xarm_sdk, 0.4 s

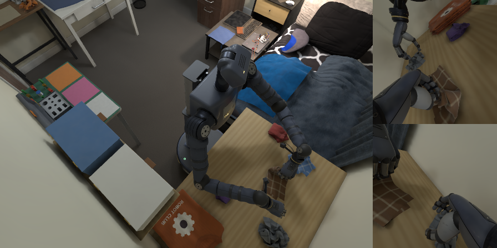R 611 -234 98, 10 3 -99, 94 34 10, 50, tips 15 14 124, 21 79 125, 4 79 125, -13 80 122, -27 82 109. L 565 -19 59, 0 2 -100, -9 100 2, 0, tips 17 -47 121, 23 -57 125, 4 -55 124, -12 -51 122, -27 -53 110. Base. Camera 301 -566 1310, -29 33 -90, 79 62 -3
right.set_servo_cartesian([611.2, -234.2, 97.6, 174.0, 0.1, 109.7])
right.set_gripper_position(439)
right.move_thumb(15.0, 14.5, 124.4)
right.move_index(21.3, 79.0, 125.1)
right.move_middle(3.8, 79.0, 125.3)
right.move_ring(-12.7, 79.6, 121.5)
right.move_little(-27.2, 82.0, 109.2)
left.set_servo_cartesian([565.2, -18.9, 58.8, 178.9, 0.2, -174.9])
left.set_gripper_position(0)
left.move_thumb(16.6, -46.9, 120.8)
left.move_index(22.9, -57.2, 125.2)
left.move_middle(4.2, -54.6, 124.2)
left.move_ring(-12.1, -50.9, 121.8)
left.move_little(-27.4, -53.5, 109.6)
base.move(0.0, 0.0, 0.0)

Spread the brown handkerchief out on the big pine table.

right.set_servo_cartesian([611.0, -234.1, 97.9, 174.0, 0.2, 109.7])
right.set_gripper_position(442)
right.move_thumb(15.1, 13.8, 124.4)
right.move_index(21.3, 78.8, 125.1)
right.move_middle(3.9, 79.1, 125.2)
right.move_ring(-12.7, 79.8, 121.5)
right.move_little(-27.0, 82.0, 109.2)
left.set_servo_cartesian([561.9, 21.0, 45.5, 181.8, 0.0, -176.3])
left.set_gripper_position(4)
left.move_thumb(19.5, -68.9, 108.8)
left.move_index(20.1, -39.7, 117.7)
left.move_middle(4.7, -47.6, 121.0)
left.move_ring(-12.1, -50.8, 121.8)
left.move_little(-27.1, -54.2, 109.5)
